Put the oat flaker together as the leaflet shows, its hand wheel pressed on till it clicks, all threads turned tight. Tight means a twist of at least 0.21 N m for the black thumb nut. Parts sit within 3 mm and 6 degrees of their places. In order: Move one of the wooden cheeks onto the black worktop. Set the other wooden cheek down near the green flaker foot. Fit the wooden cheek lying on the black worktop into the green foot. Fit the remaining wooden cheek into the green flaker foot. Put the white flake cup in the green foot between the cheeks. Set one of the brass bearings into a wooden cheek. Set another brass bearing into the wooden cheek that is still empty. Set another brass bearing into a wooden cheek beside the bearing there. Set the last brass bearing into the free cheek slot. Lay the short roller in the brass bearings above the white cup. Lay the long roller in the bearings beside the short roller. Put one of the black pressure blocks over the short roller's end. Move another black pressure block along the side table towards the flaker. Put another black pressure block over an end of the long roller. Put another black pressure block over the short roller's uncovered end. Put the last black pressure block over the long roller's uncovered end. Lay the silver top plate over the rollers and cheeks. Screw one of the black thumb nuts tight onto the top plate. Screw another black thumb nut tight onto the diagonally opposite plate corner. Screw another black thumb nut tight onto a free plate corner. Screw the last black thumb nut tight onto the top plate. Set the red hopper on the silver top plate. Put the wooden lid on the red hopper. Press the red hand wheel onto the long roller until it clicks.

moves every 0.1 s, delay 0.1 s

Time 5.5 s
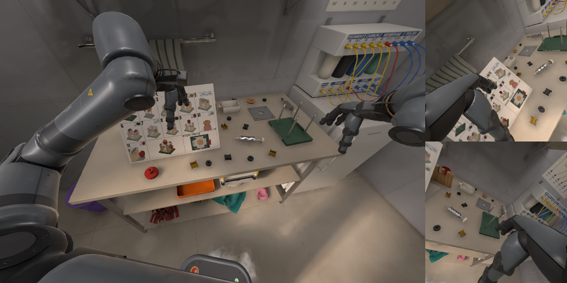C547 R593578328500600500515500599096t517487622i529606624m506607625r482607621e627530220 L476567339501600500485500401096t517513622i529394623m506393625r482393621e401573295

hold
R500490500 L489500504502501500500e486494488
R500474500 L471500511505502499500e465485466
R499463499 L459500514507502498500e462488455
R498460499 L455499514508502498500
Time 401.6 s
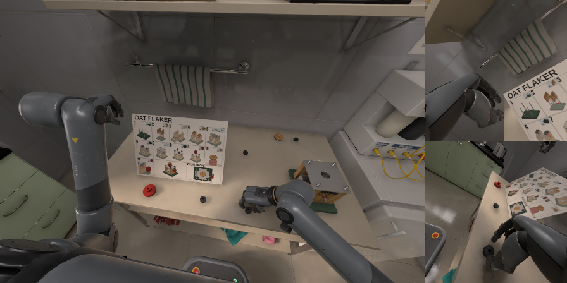C547 R540657302501600500411500546016t517523624i525567625m506544575r487540567e607609217 L416584355496594534511534407014t516469623i525438624m506438624r487460566e426620265

R500505500t500505500i499494500
Rt500501500i500498500e497503498
Rt501508498i499492497m500500498r500500498
Rt502516496i499484494m500499497r500500497
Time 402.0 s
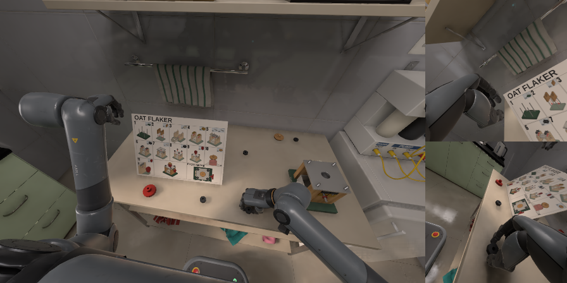C547 R540659302500600500411500546012t516525624i525563626m506544575r487540567e606609216 L416584355496594534511534407014t516469623i525438624m506438624r487460566e426620265

Rt502521493i498480491m500500497r500500497
Rm500500497r500500497
Rt504521494i498479492m500500497r500500497
R501494499m500500497r500500497
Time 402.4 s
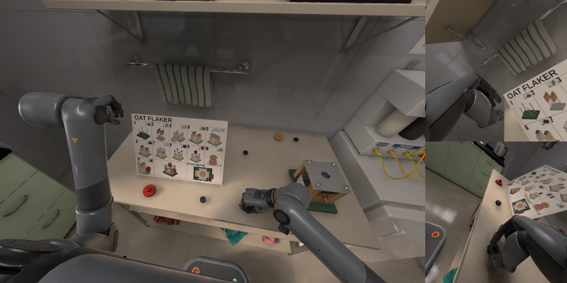C547 R540659302500600500411500546009t514527623i525561624m506544571r487540563e606609216 L416584355496594534511534407014t516469623i525438624m506438624r487460566e426619265

R502484499t506521494m500500497r500500497
R510475494500497500500
R524470486500493500500m500500497r500501497
R534469481499490500500
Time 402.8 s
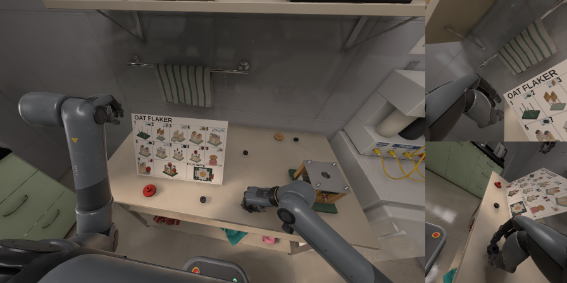C547 R543651300501600501410500543009t514527623i525561625m506544568r487540560e612604214 L416584355496594534511534407014t516469623i525438624m506438624r487460566e426619265

R537469479499489500500t506521494m500500497r500501498e523467482
R539470482499489500500e518469482
R540470487499489500500e515471486
R542472493499489500500t506521494i498479491m500501498r500501499e511477491
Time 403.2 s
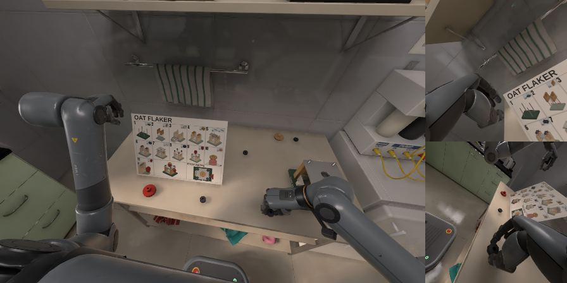C547 R559638292501600500404501528009t515527623i525561625m506544565r487541558e620590207 L416584355496594534511534407014t516469623i525438624m506438624r487460566e426619265

R545475500499490500500
R547478507500492500500 L500500500
R547480513500493500500
R547482517499493500500
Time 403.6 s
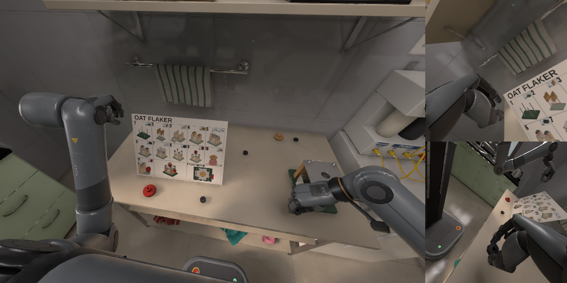C547 R578627293501600501401500515010t515526623i525561625m506545563r487542557e623585208 L416584355496594534511534407014t516469623i525438624m506438624r487460566e426620265

R547483518499494500500
R547483518499494500500
R547483518500494500500
R546483517500494500500
